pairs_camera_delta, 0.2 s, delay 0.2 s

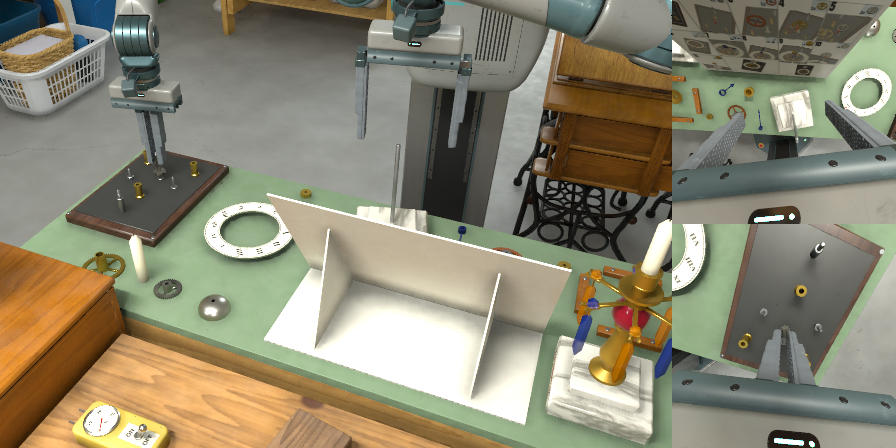R -375 -141 1336, -2 79 61, -99 -12 12, 11. L 109 -139 980, -1 79 61, -99 -11 12, 128. Base. Camera 788, 1 -79 -61

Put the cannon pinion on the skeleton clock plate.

R: position x=+0 y=+8 z=+8 rotation rx=+0.3 ry=+0.1 rz=-0.1 grip=-11 | L: position x=+0 y=+0 z=+0 | base forward=+0 left=+0 turn_left=+0.0
